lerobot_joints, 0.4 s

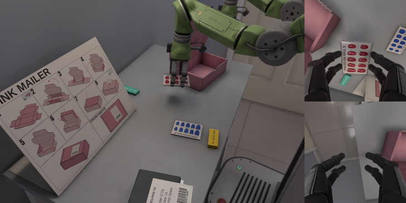R joints 17 -26 56 78 53 -139 -53, 411 -298 121, 0 0 -100, 0 100 0, 50, tips 19 -33 147, 18 33 147, -18 33 147, -18 -34 147. L joints -9 -37 71 66 40 -122 -7, 421 157 105, 4 3 -100, -54 84 0, 68, tips 19 44 146, 18 -41 146, -18 -41 146, -18 43 146. Torso joints 781. Base. Camera 33 893 612, 45 -66 -60, -83 -56 0
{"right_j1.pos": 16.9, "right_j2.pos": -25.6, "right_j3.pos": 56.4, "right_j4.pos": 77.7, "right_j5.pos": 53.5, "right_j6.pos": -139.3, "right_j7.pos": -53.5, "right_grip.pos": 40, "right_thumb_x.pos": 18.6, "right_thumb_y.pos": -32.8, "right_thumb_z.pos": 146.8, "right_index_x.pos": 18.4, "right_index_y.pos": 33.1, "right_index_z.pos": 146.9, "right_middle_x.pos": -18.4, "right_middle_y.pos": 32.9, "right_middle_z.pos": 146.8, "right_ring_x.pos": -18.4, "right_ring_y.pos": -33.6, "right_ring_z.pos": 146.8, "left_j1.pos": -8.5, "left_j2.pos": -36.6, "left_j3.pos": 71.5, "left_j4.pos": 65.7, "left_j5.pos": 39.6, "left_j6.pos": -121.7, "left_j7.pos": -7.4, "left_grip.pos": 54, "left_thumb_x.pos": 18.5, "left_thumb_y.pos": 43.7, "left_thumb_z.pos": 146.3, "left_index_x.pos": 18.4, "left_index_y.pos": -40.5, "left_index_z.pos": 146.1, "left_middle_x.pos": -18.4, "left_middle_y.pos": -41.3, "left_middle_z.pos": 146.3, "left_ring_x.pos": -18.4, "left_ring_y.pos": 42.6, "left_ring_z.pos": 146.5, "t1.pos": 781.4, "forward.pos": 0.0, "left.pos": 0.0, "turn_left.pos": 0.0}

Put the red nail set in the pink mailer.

{"right_j1.pos": 17.0, "right_j2.pos": -25.6, "right_j3.pos": 56.4, "right_j4.pos": 77.8, "right_j5.pos": 53.5, "right_j6.pos": -139.3, "right_j7.pos": -53.5, "right_grip.pos": 40, "right_thumb_x.pos": 18.7, "right_thumb_y.pos": -33.5, "right_thumb_z.pos": 146.8, "right_index_x.pos": 18.4, "right_index_y.pos": 32.7, "right_index_z.pos": 147.0, "right_middle_x.pos": -18.4, "right_middle_y.pos": 32.6, "right_middle_z.pos": 146.9, "right_ring_x.pos": -18.4, "right_ring_y.pos": -33.3, "right_ring_z.pos": 146.8, "left_j1.pos": -21.6, "left_j2.pos": -32.2, "left_j3.pos": 70.5, "left_j4.pos": 62.4, "left_j5.pos": 39.9, "left_j6.pos": -121.7, "left_j7.pos": -12.1, "left_grip.pos": 43, "left_thumb_x.pos": 18.5, "left_thumb_y.pos": 33.4, "left_thumb_z.pos": 145.0, "left_index_x.pos": 18.4, "left_index_y.pos": -21.7, "left_index_z.pos": 143.4, "left_middle_x.pos": -18.4, "left_middle_y.pos": -21.1, "left_middle_z.pos": 142.9, "left_ring_x.pos": -18.4, "left_ring_y.pos": 20.1, "left_ring_z.pos": 142.9, "t1.pos": 781.4, "forward.pos": 0.0, "left.pos": 0.0, "turn_left.pos": 0.0}
